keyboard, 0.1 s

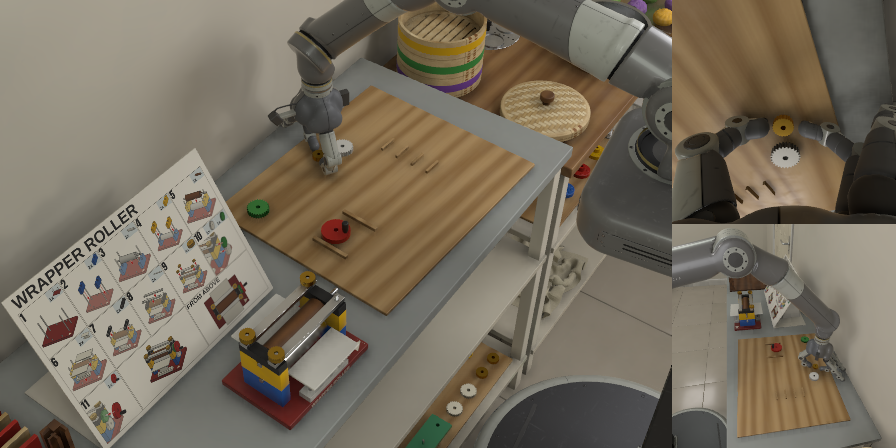R -56 1386 1548, 0 100 0, -39 0 92, 35, tips 0 -30 158, 30 122 159, 0 28 160, -30 125 157. Base. Camera 1397, -1 71 70, 100 2 0

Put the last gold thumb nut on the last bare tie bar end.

> x9 thumb 0 2 0 index 0 -1 1 middle 0 -3 0
